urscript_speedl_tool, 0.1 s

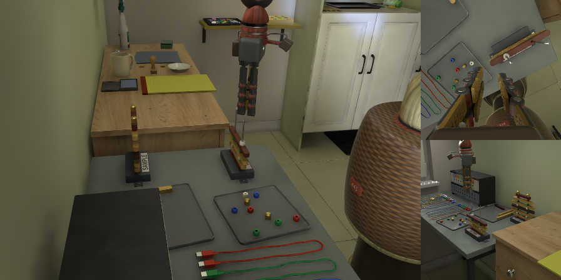R 108 362 893, 0 100 1, 27 -1 96, 26. Base. Camera 1384, 1 46 89, 100 -3 0

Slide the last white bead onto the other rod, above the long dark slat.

speedl(in_tool([-0.030, -0.063, -0.001, -0.02, 0.00, 0.71]), a=5)
rq_move(204)
set_base([0.000, 0.000, 0.00])
